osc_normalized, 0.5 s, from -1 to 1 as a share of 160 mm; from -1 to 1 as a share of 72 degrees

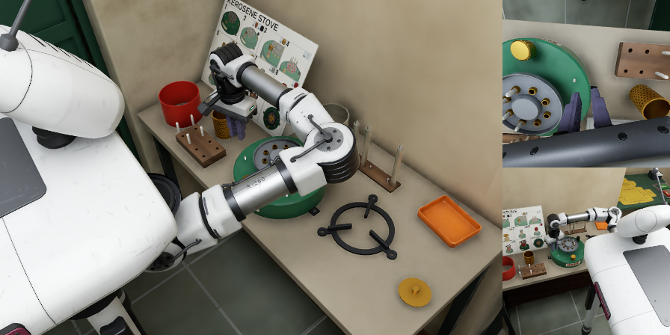R 575 257 939, 0 -1 -100, -35 94 -1, 17. Base. Camera 152 -546 1773, 34 59 -73, 82 -56 -8

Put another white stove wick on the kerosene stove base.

[-0.115, 0.686, -0.073, -0.002, -0.001, -0.158, 0.70, 0.000, 0.000, 0.000]
